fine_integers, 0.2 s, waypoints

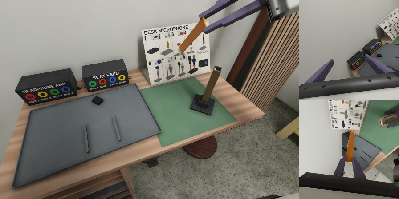R 503 -255 375, 45 67 -60, -73 -11 -67, 27. L 430 389 350, 95 -14 -28, -25 -88 -40, 128. Base. Head -13 46. Camera 148 -18 494, 68 -16 -72, -22 -97 0
50266,-25489,37529,-18407,12222,-20,2653,43036,38900,34965,-22910,6825,-17700,12800,0,0,0,-2263,8041

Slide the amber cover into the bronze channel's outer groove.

50336,-27334,38842,-17498,13727,584,24,43044,38896,34963,-22912,6825,-17697,12800,0,0,-3,-2247,8034
